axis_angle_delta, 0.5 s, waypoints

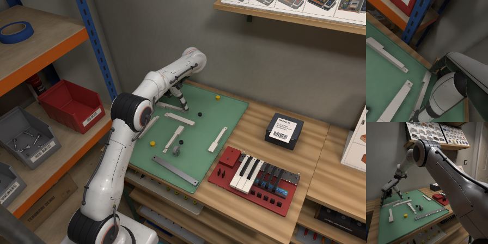R 720 137 919, 0 -2 -100, -3 100 -2, 99, tips 21 -15 175, 21 148 176, 9 62 105, -14 57 94, -30 55 85. Base. Camera -86 -450 1801, 58 38 -71, 47 -88 -9

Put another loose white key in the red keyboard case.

position: 0.1 0.2 -0.4; rotation: 0.22 -0.61 -0.76 0.7; gripper: 9.9; thumb: 0.0 0.0 0.0; index: 0.0 0.0 0.0; middle: 0.0 0.0 0.0; ring: 0.0 0.0 0.0; little: 0.0 0.0 0.0
base: 0.0 0.0 0.0
